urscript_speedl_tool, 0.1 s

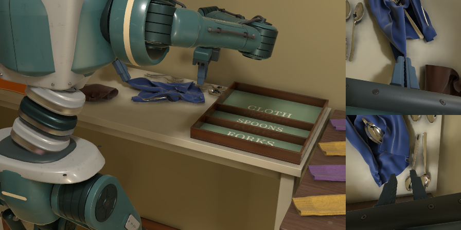R 98 659 1507, -5 99 15, 30 -13 95, 26. L -145 674 1547, 44 88 -17, -57 13 -81, 2. Base. Camera 719, 0 46 89, 100 -1 0

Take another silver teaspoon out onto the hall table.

speedl(in_tool([0.087, -0.029, -0.001, 0.12, 0.04, -0.68]), a=5) # right
rq_move(194) # right
speedl(in_tool([0.000, 0.000, 0.000, 0.00, 0.00, 0.00]), a=5) # left
rq_move(249) # left
set_base([0.000, 0.000, 0.00])
